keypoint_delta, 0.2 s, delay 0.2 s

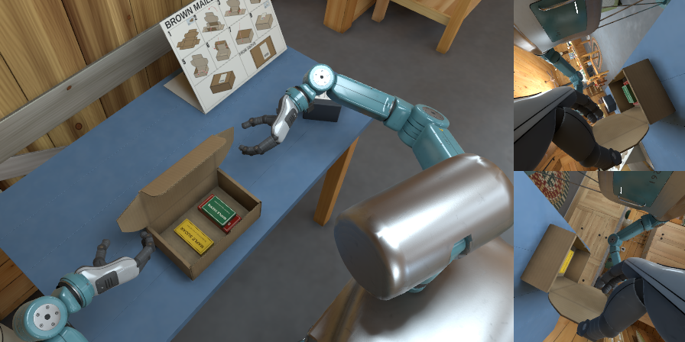R 0 812 664, -91 42 0, -1 0 -100, 62, tips 15 8 125, 21 86 125, 4 86 125. L -246 811 376, -10 42 90, -99 0 -11, 62, tips 15 -8 125, 21 -85 125, 4 -85 125. Base. Camera 1823, 3 82 57, 100 -3 0

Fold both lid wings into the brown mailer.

R451510504500500496500500505t500500500i500500499m500500499 L488510559500501502509501500t500500500i500500500m500500500 B500500500
